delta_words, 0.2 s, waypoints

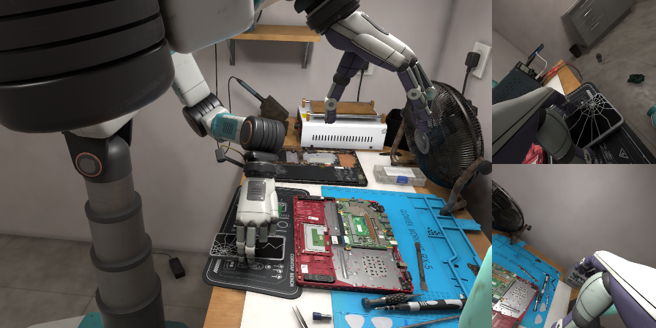R 175 167 463, 7 100 -1, 97 -7 -25, 93, tips 15 -10 122, 21 103 119, 4 105 123, -13 105 119, -28 101 98. L 15 481 573, 3 100 0, 13 -1 99, 68, tips 15 -4 122, 24 -86 123, 6 -87 123, -8 -28 68, -17 -30 59. Camera 1252, 1 46 89, 100 -2 0

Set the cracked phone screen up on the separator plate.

R right 0 L up 11 tipaway 0 close 15t500491500i499506501m500505500r500501497l500499499
